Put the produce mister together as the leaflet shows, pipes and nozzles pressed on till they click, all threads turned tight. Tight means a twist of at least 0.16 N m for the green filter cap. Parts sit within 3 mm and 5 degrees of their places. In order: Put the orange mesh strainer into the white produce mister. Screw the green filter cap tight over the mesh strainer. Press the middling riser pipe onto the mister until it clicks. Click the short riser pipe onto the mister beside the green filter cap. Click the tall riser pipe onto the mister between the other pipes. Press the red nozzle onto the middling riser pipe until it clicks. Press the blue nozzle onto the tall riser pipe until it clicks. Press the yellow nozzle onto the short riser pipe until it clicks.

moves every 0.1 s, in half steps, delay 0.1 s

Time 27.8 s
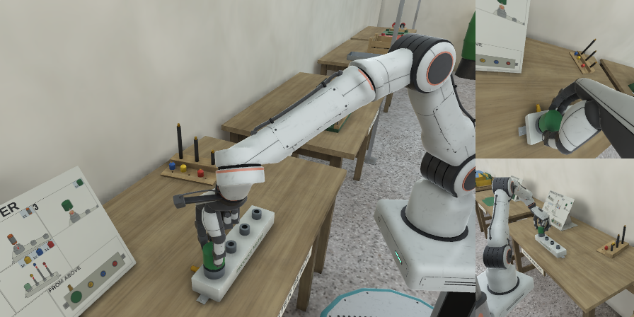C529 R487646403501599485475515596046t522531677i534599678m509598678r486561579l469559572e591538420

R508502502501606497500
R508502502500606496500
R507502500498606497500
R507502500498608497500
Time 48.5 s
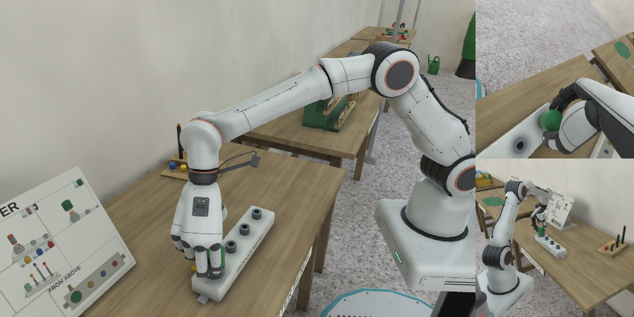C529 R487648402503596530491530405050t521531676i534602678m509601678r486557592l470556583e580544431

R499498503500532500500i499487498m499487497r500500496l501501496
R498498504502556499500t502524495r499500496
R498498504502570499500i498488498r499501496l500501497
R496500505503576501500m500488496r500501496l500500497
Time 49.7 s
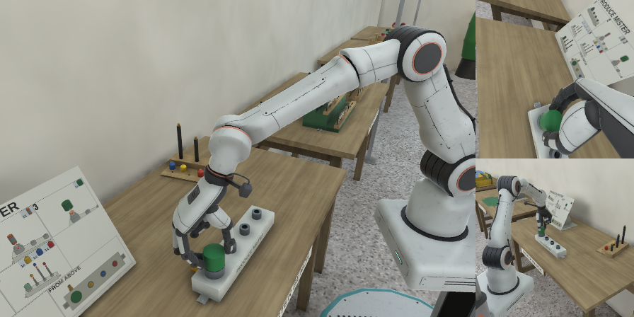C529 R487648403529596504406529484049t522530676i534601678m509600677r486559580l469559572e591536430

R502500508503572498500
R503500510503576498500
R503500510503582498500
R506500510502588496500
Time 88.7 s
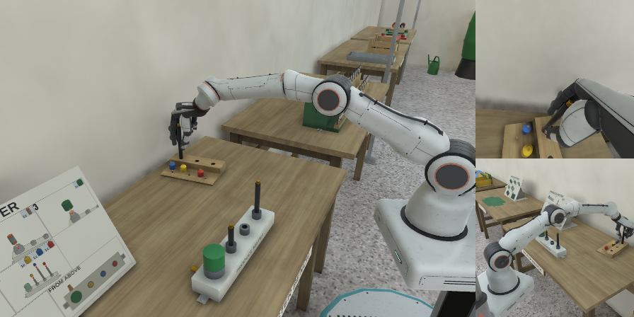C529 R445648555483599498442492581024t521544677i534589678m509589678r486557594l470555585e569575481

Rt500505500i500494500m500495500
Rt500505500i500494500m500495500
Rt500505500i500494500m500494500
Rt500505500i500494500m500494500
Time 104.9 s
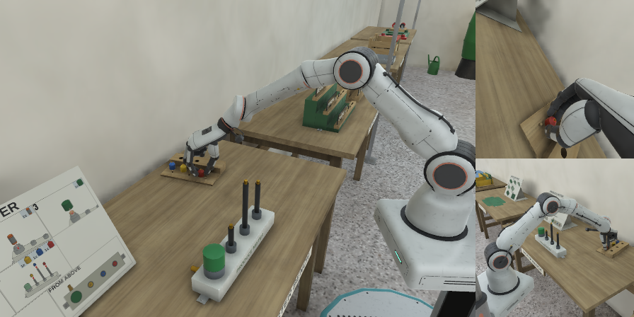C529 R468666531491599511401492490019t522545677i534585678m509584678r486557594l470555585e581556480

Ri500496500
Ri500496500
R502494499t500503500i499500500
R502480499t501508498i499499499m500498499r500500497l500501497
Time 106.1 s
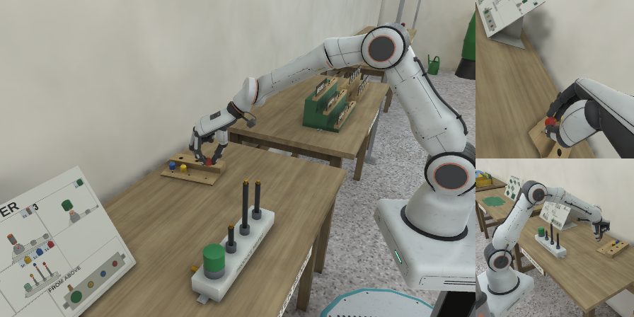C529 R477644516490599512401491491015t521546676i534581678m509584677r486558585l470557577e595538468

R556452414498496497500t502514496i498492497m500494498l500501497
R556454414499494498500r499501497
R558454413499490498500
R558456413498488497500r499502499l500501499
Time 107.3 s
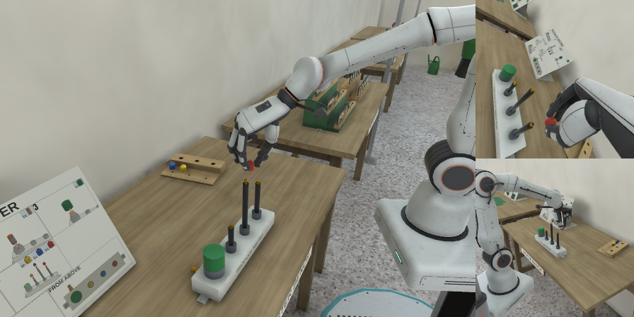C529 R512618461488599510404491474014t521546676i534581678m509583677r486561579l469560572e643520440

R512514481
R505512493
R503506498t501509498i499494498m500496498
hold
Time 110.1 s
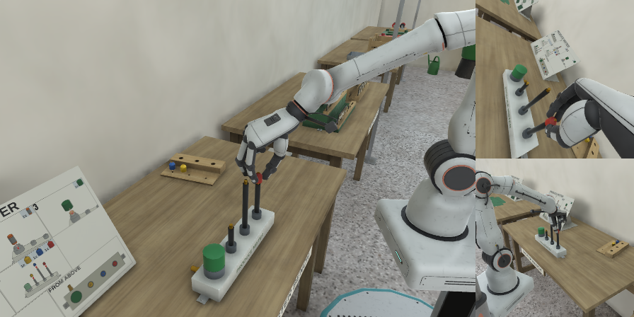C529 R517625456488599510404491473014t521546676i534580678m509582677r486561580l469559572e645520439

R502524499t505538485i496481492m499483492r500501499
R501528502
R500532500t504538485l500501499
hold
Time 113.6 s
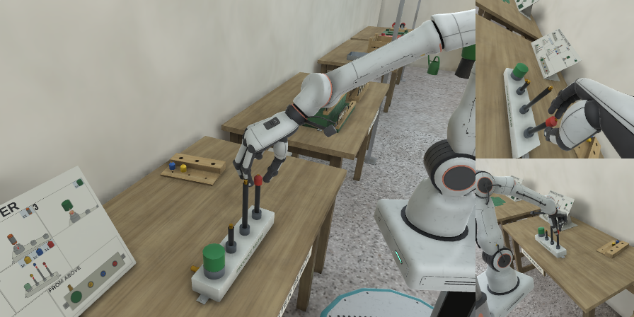C529 R517628456488599510404491473030t521540676i533592678m509592678r486557593l470555584e644520440

R499464503
R487458514r500500501
R474464531500502500500
R452484556500506500500
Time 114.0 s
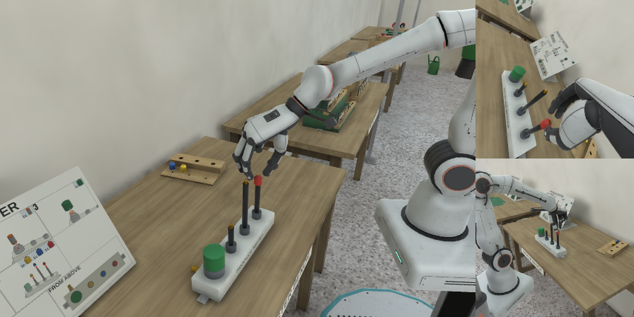C529 R516622457488599510404491473031t521540676i533592678m509592678r486557593l469555584e645520439

R435502575500508500500
R427518582499512498500
R426524583500514500500
R427528585501516502500
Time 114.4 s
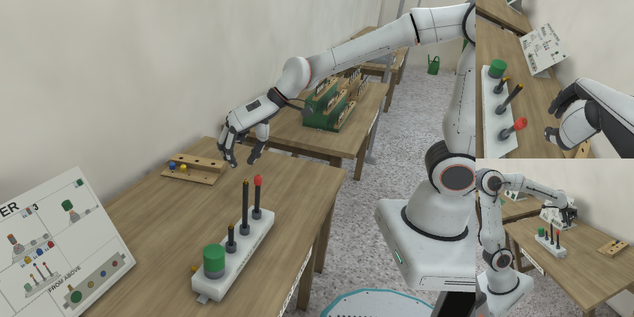C529 R503621472490599510403492479031t521540676i533592678m509592678r486557594l470555585e631521444

R430528583501516502500
R431530580501516502500
R428532579502516503500
R429534581502514503500
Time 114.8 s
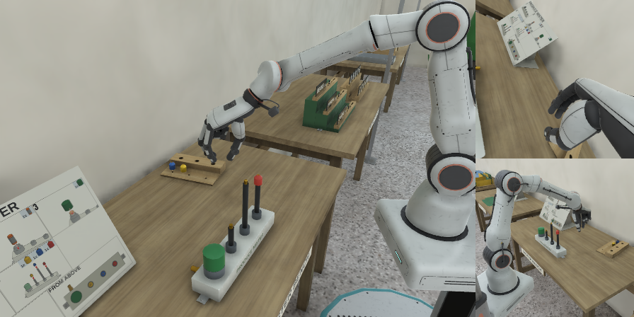C529 R488627490492599510401493490031t521540676i533592678m509592678r486557594l470555585e612526453

R431534580502512503500
R431534580502510503500
R431536580502508503500
R430536578
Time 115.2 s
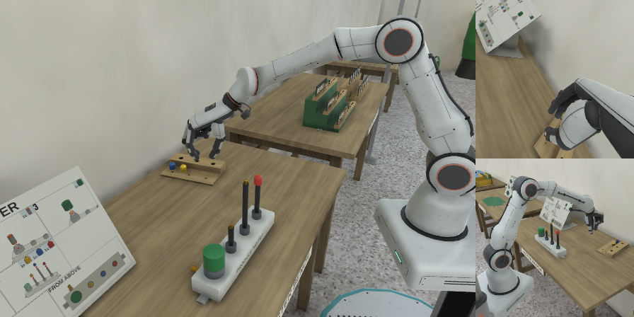C529 R472635507493599511400493499031t521540676i533592678m509592678r486557594l470555585e596536463

R430538578
R432538577
R433538576502500503500
R440534568
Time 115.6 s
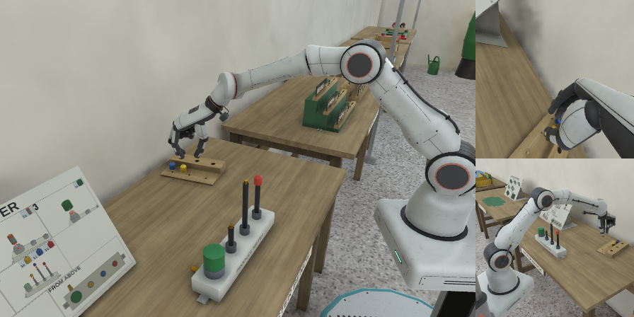C529 R457644524494599511400494501031t521540676i533592678m509592678r486557594l470555585e581552474

R446530559
R455524550
R467520538
R476516526
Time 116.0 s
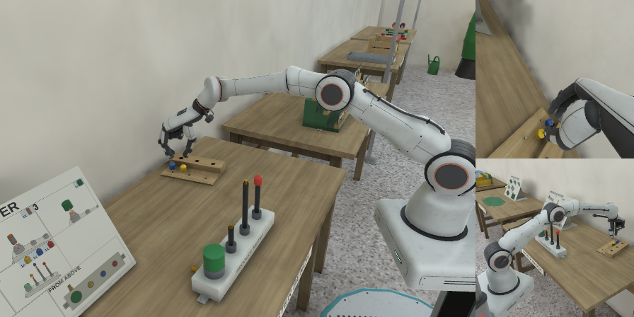C529 R445651538494599511400494501031t521540676i533592678m509592678r486557594l470555585e570574483

R476514523
R480518521
R487524514e487604510
R496520505e491578505
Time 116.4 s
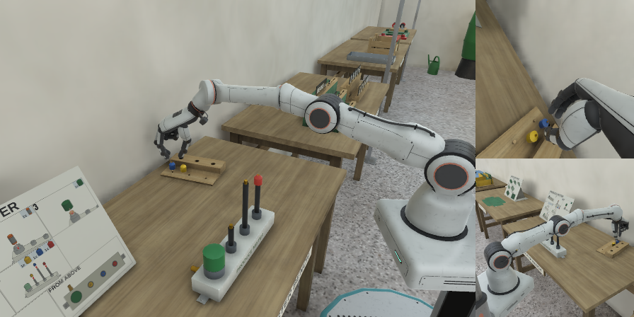C529 R440655544493599512400493501031t521540676i533592678m509592678r486557594l470555585e566594487

Re497542502
hold
hold
hold
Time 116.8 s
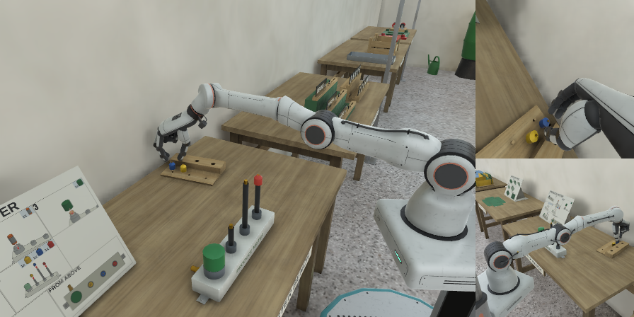C529 R440658545492599512400492501031t521540676i533592678m509592678r486557594l470555585e565604487

hold
R497502499500508500500
R493508500500514500500
R495520499500510500500
R497530499e498490497
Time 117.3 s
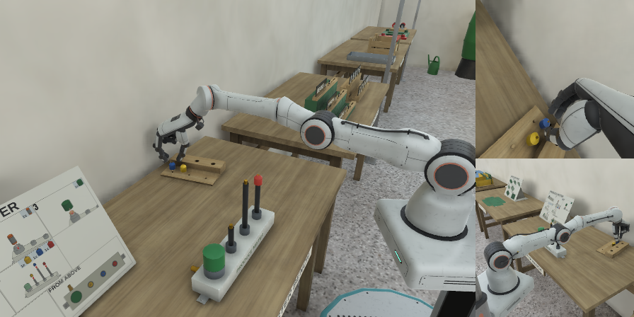C529 R438659545493599512401492507031t521540676i533592678m509593678r486557594l470555585e565604487

R502528499e501490497
R502518499t500502500i500498500m500498500
R503514498t500504500i500495500m500496500
R502502499t500504500m500496500
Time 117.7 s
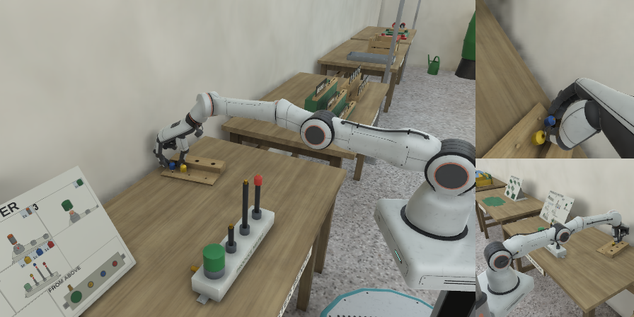C529 R438666545493599512401493507029t521541676i533591678m509591678r486557594l470555585e564604486

Rt500504500i500495500m500496500
Rt500504500i500495500m500496500
Ri500495500m500496500
Rt500499500i501500500m500496500
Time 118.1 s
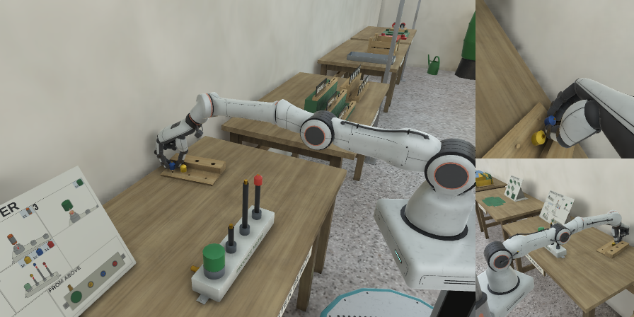C529 R438666545493599512401492507019t521546677i533585678m509586678r486557594l470555585e564604486

Ri500501499m500496500
Rm500496500
Rm500495500
Rt500504499i500498500m500500499r500500499
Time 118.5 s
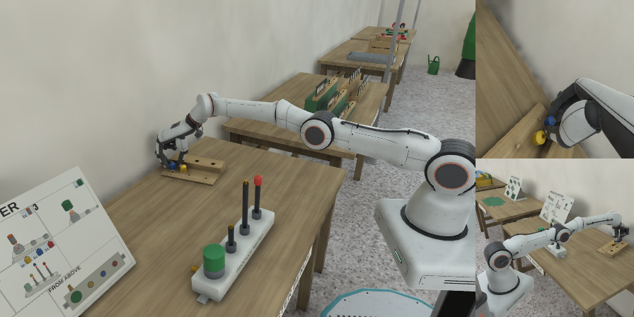C529 R438666545493599512401492507018t521544677i534586678m509582678r486557594l470555585e564604486

Rt501509498i499496500m500499499r500501496l501501497
Rr500500496l501501496
Rr500500496
R501496497t500508498i500496498m500496498r500500496l501501496e501514497
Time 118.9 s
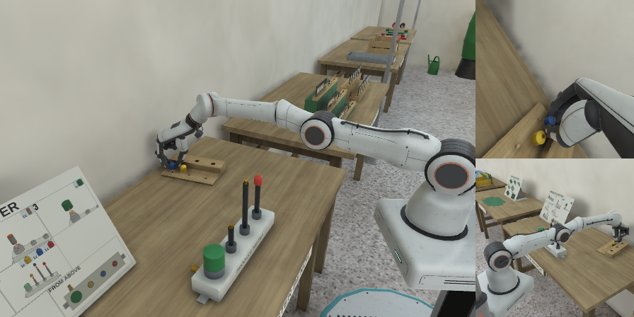C529 R438666545493599512401492507016t521546676i533585678m509582678r486557590l470556581e564604486

Rt500509498i500495498r500500496e501512497
Rr499500496l501501497
Rt501510498i499495499m500496499r499501496l500501497
Rr500501496l500501497
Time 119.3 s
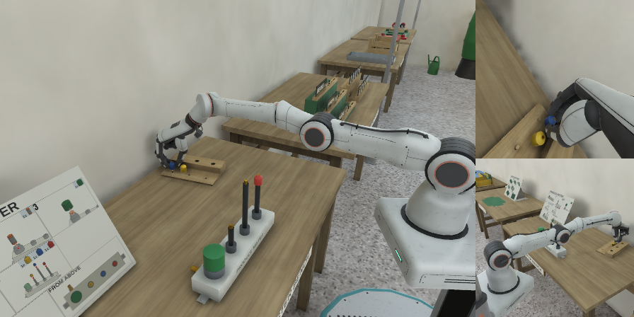C529 R438665545493599512401492507015t521547676i534584678m509582677r486557586l470557578e564605486

R503488498m500495498r500501496l500501497
R503472498r500501497l500501497
R505446497
R506422494500498500500r499502498
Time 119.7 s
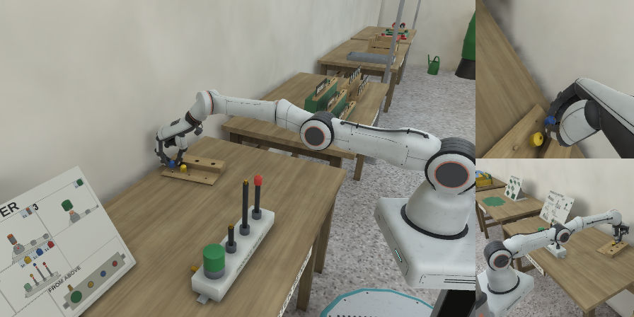C529 R438662545493599512401492507015t521547677i534585678m509582678r486558581l469559573e564604486

R510402489500496500500t501510497
R513396483500492500500t501511497i499494498r499502499
R517400478500490500500t501510497r500502499e509426495
R521414472499490498500t501511497
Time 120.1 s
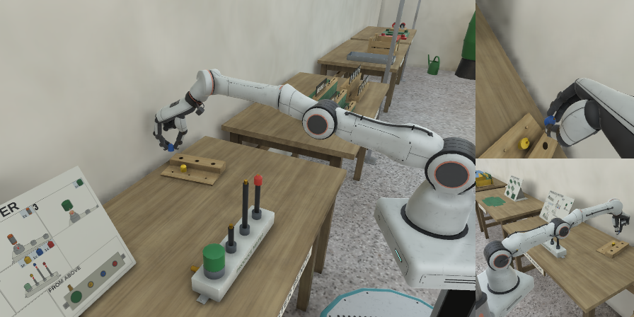C529 R439642543492599512400491503015t521547676i534584678m509582678r486560580l469559573e565595486

R523424468499492498500t501510497
R528426461500490500500i499495498
R536422451500488500500
R544424440500486500500t501511497i499494498m499495498
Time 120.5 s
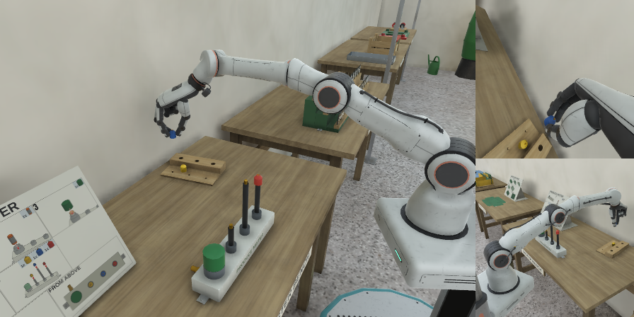C529 R444626536491599512400492496015t521547676i534584678m509582678r486561579l469559572e570574483

R546432429499486498500t501513496i499493498m499494497
R551442421499486498500
R556450417499486498500t501514496i498492498m500493497
R558458413499486498500
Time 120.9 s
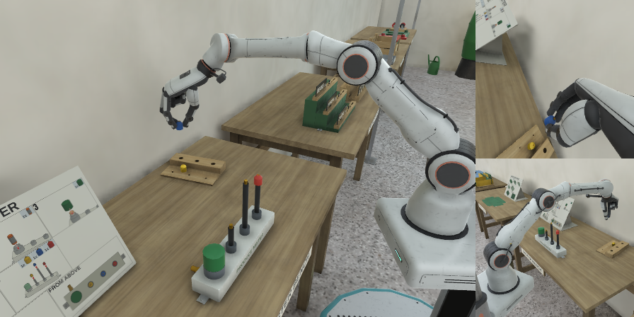C529 R454612521490599511401491486014t521548676i534584678m508581677r486561579l469559572e581551474

R558464413498486497500
R559472410498486497500
R559478407498488497500
R560482409498492497500
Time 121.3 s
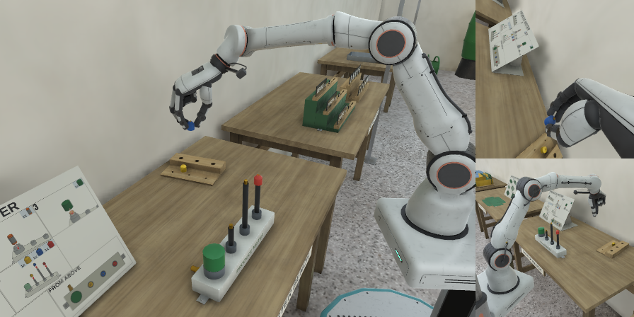C529 R466605502489599511403491476014t521547676i534584678m509581677r486561579l469559572e595535464

R560486409
R561490406499498498500
R559492407
R559494407
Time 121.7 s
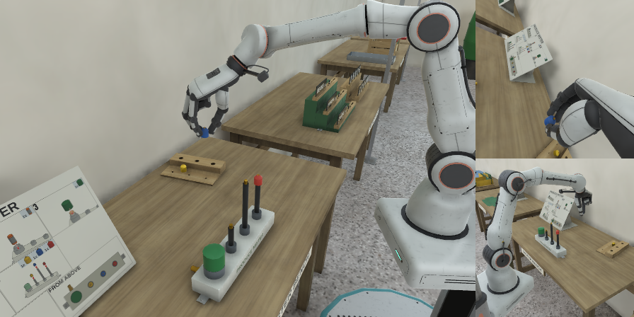C529 R479602482488599510404491473014t521547676i534584678m509581677r486561579l469559572e610525453

R560498409
R560500409
R562502408
R559504410
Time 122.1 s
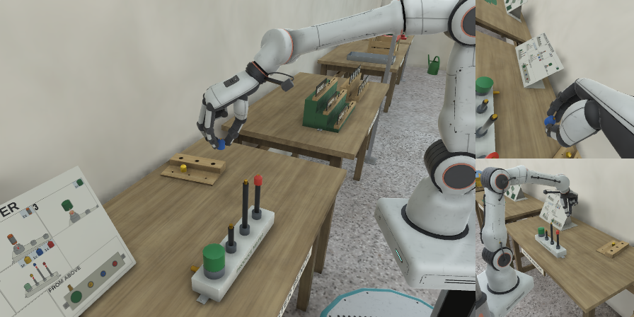C529 R492602462488599510404491473014t521547676i534584678m509581677r486561579l469559572e626520445

R558508413
R552510423i499491497m500494498
R543510435
R531514454
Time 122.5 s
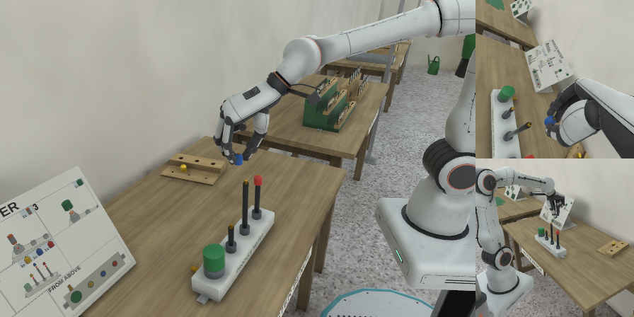C529 R503604444488599511404491473014t521547676i534584678m509581678r486561579l469559572e640519441

R518520476
R508520490
Rt501511497i498493498m499495498
Rt501509498i498494498m499496499
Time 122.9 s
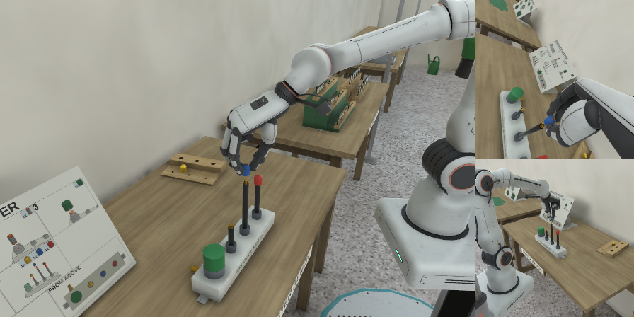C529 R507608439489599510404492473014t521547676i534584678m509581678r486561579l469559572e644519440

R501498502497500499500
hold
Rm500497498
hold
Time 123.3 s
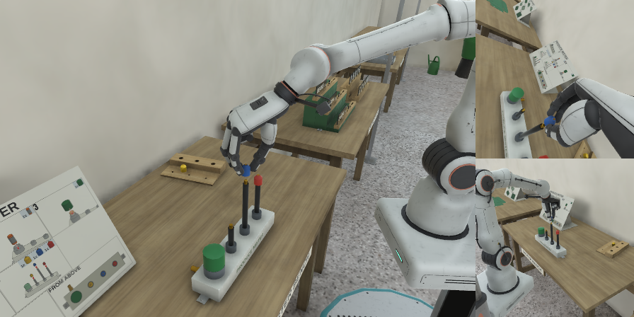C529 R507608439489599509404492473014t521547677i534584678m508581678r486561579l469559572e643519440

hold
hold
R501500502
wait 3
R503506505496500498500
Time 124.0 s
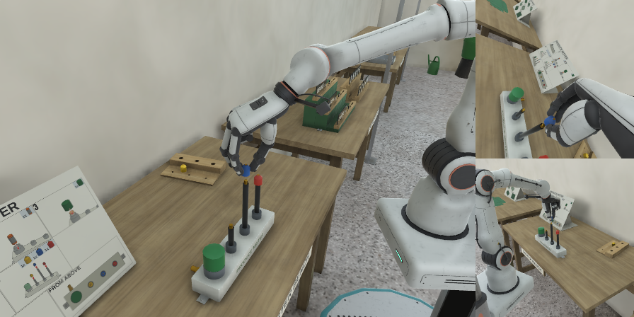C529 R507608439489599509404492473014t521547677i534584678m508581677r486561579l469559572e643519440

R504512507494500497500
R501516506
R501516502
R502516499
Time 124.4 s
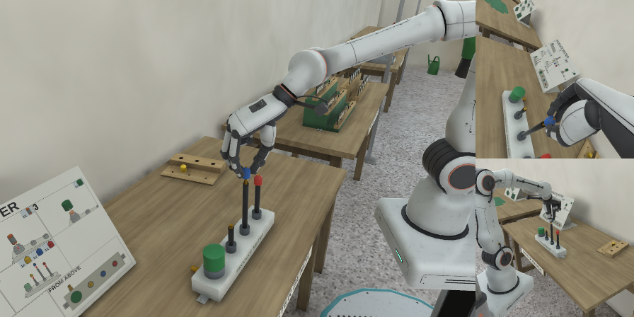C529 R507611440491599506404493473014t521547677i534584678m508581677r486561579l469559572e642519440

R500512500
R501510502
R501510502
R501510502t500511497i499493498
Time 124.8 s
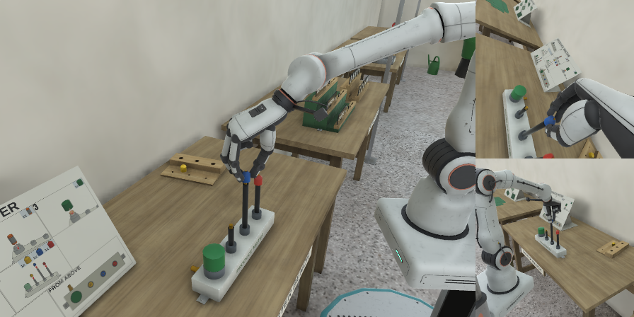C529 R507614440491599506404493473014t521547677i534584678m508581677r486561579l469559572e641519440

Rt501513496m500496498
Rt501514496i498492497m500495498
hold
Rt502518494i498490496m500493497
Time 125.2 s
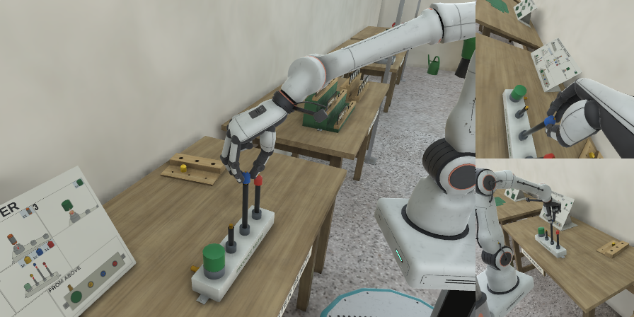C529 R507614440491599506404492473014t521547676i534584678m509581677r486561579l469559572e641519441

R501512502t503530489i497484494m499487494r500500501l500500501
R501520502t504537485i497480492m499484492
R501522502r499500500
R501524502l501500499
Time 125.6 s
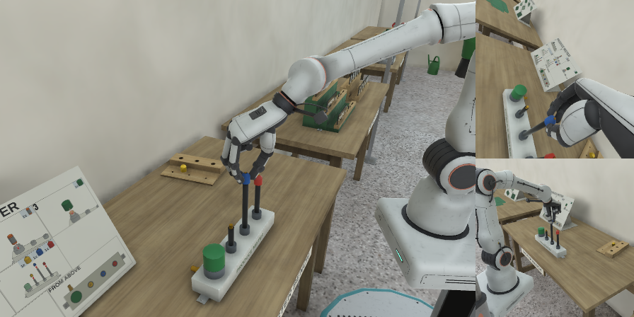C529 R507615440490599506404492473011t520549676i535583677m508579677r486561580l469559573e640519441

R500522500i495480492
R500526500t505537485i495482494m499485493
hold
R501526502
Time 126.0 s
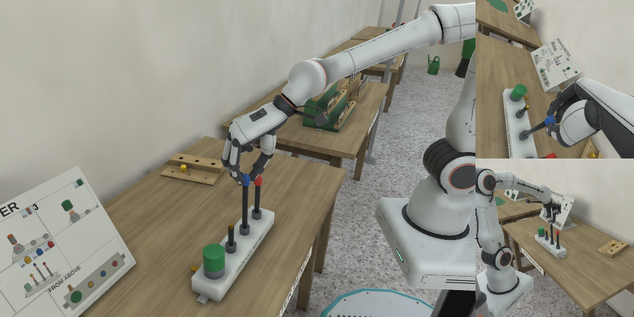C529 R507616440490599506404492474011t520549676i534583677m508578676r485561580l469559572e640519441

hold
hold
R499516503
R501506502
R498500501
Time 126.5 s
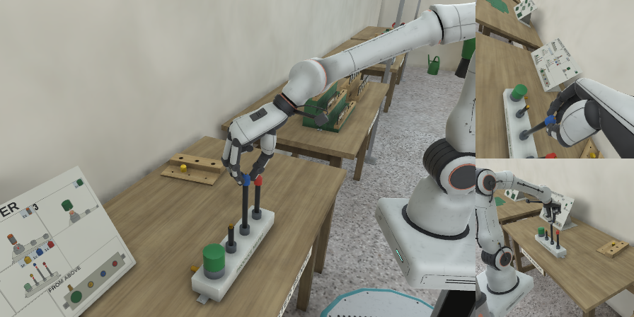C529 R507616440490599506404492473011t520549676i534584678m507578677r485561580l469559572e640519441

R498494501
R499492503
R499494503500500500500
hold
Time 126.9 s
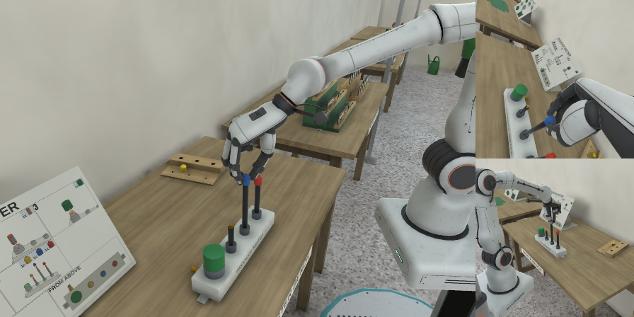C529 R507616440491599506404493473011t520549676i534584678m507579677r485561580l469559572e640519441

hold
R498500501
R498506501t504528490i497485495m500488494
R501508502t501510497i499495498m500496498
Rt500499500i500501500m500501500l500500501
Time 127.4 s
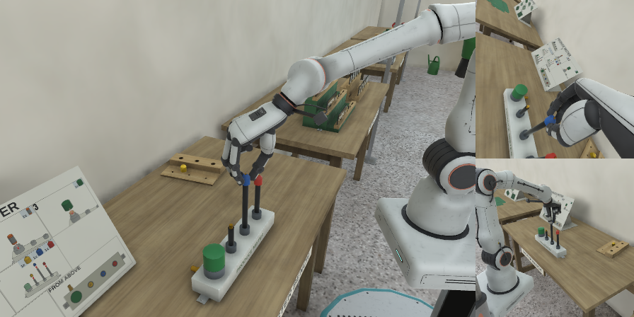C529 R507616440491599506404493473011t520549676i534584678m508579677r485561580l469559572e640519441

Rt500499500i500502500m500501500l500500501
Rt500499500i500502500m500502500l501500500
R500504500t500499500i500502500m500503500l501500499
Rt500495500i500505500m500508500r500499502l501499501
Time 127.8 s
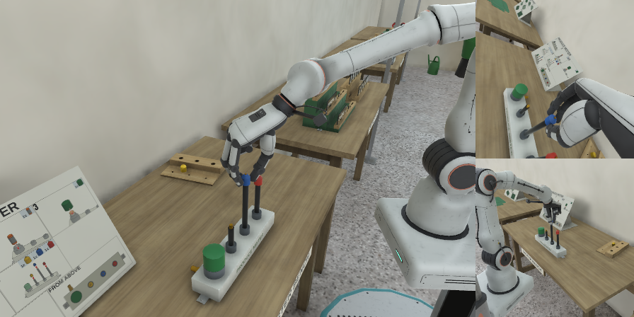C529 R507617440491599506404493473016t520547676i535587678m507581677r485561580l469559573e640519441

Rt501492500i499506500m501511501r500498506l500499502
Ri499504500r500499505l501497508
Rt501498501r500498509l501498505
hold
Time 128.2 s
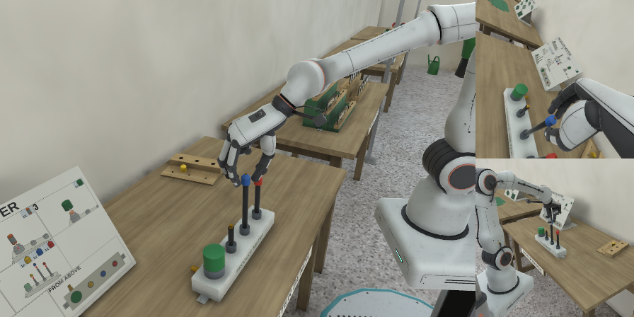C529 R507617440491599506404493473032t521539676i534593678m508592678r485559585l469557578e640519441

Rt501502500r500499506l501500502
Rl501500502
Rr500500502l501500502
Rl500500502
R501496502r500500501l500500503
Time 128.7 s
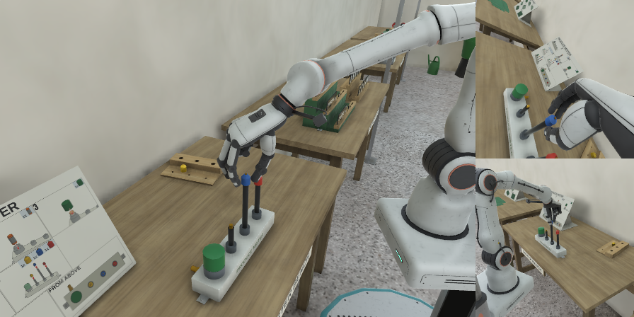C529 R507617440491599506404493473030t521541676i534593678m508592678r486557593l470556581e640519441

R501482502
R499466505
R486472527l501499501
R471490554499502498500
